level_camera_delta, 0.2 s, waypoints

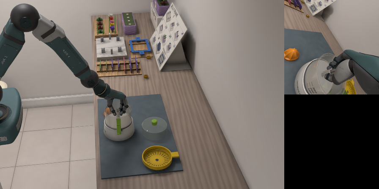R -120 1005 1299, 4 99 -10, 90 0 43, 10, tips 15 32 124, 22 58 125, 4 57 125. Base. Camera 1126, -1 57 82, 100 1 0

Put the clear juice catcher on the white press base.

R500499500497496498490t500513496i498490496m500497498 B500500500
